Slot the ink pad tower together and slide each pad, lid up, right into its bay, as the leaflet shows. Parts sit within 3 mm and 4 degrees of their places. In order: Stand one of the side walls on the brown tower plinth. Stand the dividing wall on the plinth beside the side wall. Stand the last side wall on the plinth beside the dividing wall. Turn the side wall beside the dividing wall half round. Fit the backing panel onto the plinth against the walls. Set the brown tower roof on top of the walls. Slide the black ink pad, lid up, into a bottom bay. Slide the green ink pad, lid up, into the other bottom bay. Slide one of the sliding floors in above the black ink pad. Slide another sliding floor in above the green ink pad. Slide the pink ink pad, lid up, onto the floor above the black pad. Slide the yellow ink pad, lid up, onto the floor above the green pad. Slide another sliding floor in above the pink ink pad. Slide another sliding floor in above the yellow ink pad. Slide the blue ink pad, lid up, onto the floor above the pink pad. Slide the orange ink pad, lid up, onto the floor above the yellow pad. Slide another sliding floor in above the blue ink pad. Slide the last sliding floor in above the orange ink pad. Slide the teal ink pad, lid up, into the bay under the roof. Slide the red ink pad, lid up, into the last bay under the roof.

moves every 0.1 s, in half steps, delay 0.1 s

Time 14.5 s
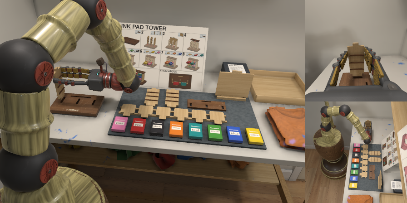C535 R408632474400499510510501600056e456545412

hold
hold
hold
R500498497
R498502499
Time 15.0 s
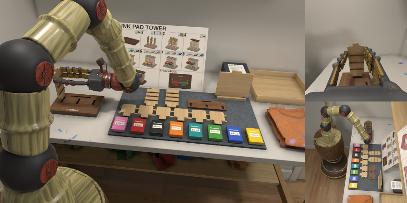C535 R409632474400499510510501600056e456546412

R500506500
R501508498
R501508498
R500508497
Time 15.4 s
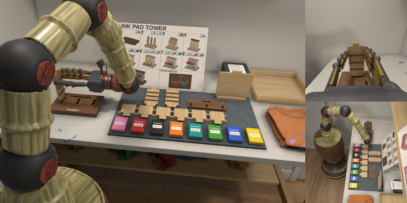C535 R408635474400499510510501600056e456547413

R500508497
R500508497
R501508498
R501508498
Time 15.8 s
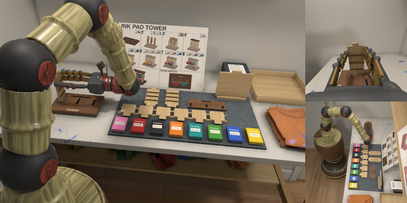C535 R408637474401499510510501600056e457549415

R501506498
R501506496
hold
hold
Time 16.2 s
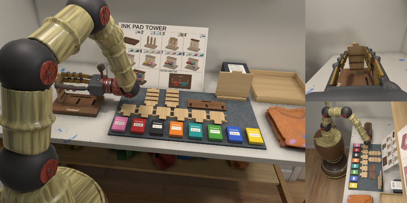C535 R408639474401499510510501600056e457550415

R500500497
hold
hold
R500496497
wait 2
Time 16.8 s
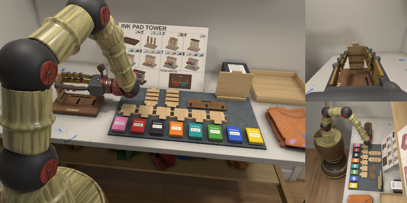C535 R408639474401499510510501599056e457550415

hold
R501496498502500501511
hold
hold
R500498497500500500500
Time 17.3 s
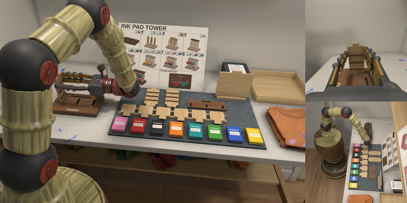C535 R408639474401499510510500600058e457550415

hold
R501496496
R505496497
R520498496
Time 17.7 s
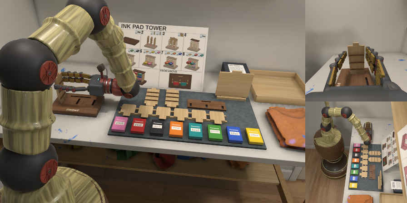C535 R408639474401499510510501600068e457550415

R540500497497502497500
R567502500489510491503
R587502504480518483503
R599504512471526475503
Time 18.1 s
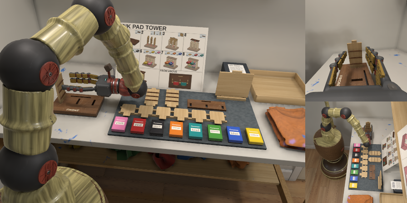C535 R419640475401503515515505599068e461549414

R603506519465532470503
R605510520463534470503
R605510520463534470503
R606510522462534467503
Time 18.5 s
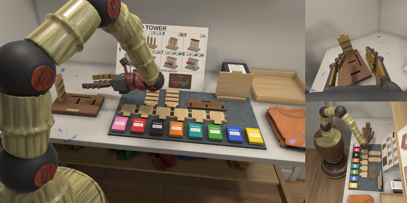C535 R443642479411531533542525587068e467539401

R606508522461534466503
R605508520462534467500
R605508520462536467500
R608508520462536467500
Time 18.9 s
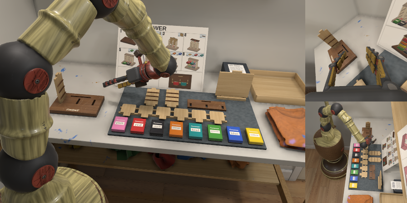C535 R462645483427556540564534569071e466533396

R608506520461534466500
R608508520461534466500
R606508522462536467500
R606508519462536467500
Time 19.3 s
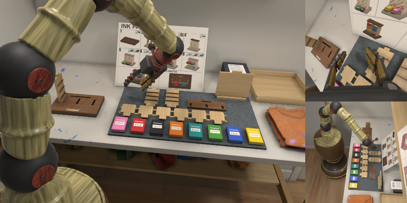C535 R487647488456583534587531537071e466529395

R606508519461534466500
R606506519461534466500
R603508519462534467500
R599506518465532467500
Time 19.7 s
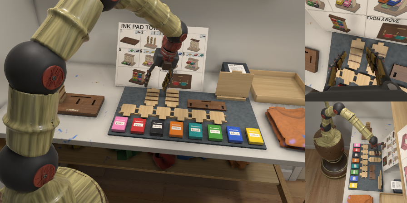C535 R509650492482597516598517508071e469532404

R586508514470528471500
R560510510479520479500
R536512505486512485500
R516508500494506492500
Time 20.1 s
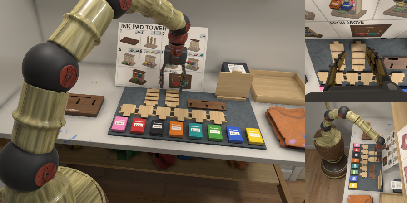C535 R522652494497600502600503492071e471538411

R503506500
hold
hold
hold
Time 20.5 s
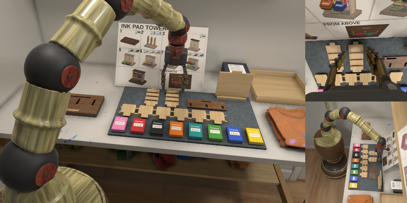C535 R523653495499600500600501490071e472540413

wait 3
R498496499
hold
hold
R498508499
R498520499499500502500
R500528497
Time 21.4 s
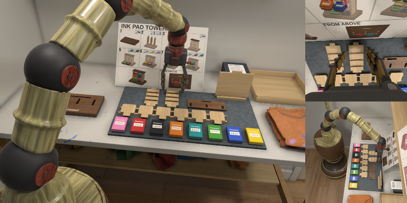C535 R523655495499600500600501490071e472540413

R500524497500500500476
R500516497
R498506499
hold
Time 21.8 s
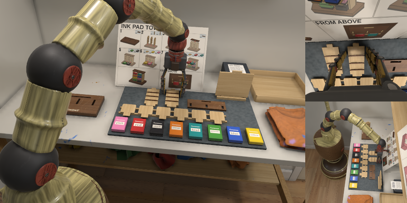C535 R523660495499600500600501490067e473542415

hold
hold
hold
hold
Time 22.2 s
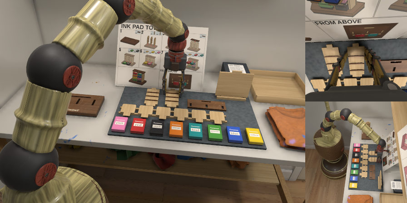C535 R523660495499600500600501490057e473542415

hold
R500484497
R497468497
R491442498503498503500
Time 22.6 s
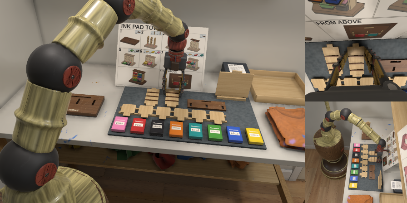C535 R523657495499600500600501490057e472541414

R483428495506494505500
R463436491514486512500
R440456487523478520500
R417470483532472528500
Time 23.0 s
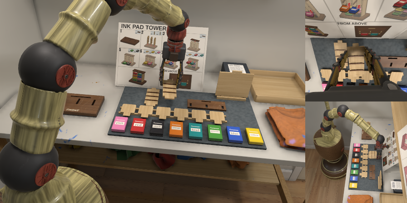C535 R517647494493600507600507498057e470535409

R402470478536466532500
R394472476539464534500
R394472476541462536500
R395476477542462537500
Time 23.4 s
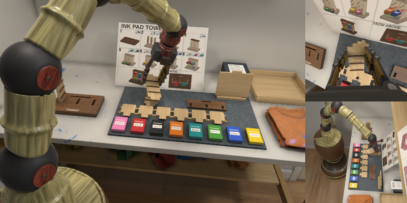C535 R497641490469591527594525525057e465527397

R395476477542462537500
R394478476541462536500
R392478474541462536500
R392480474542462537500
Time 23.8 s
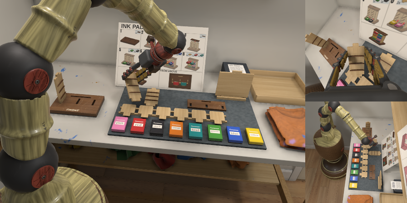C535 R473636485437567539572533560056e464526391

R395480474542462537500
R395482474541462536500
R393484473541462536500
R393486473542462537500
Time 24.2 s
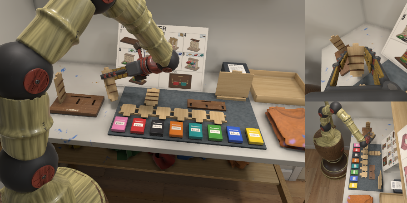C535 R451632480414537535546526585056e466532396

R395488471542462537500
R401490474539464534500
R409492473535466530500
R432500480527474524500
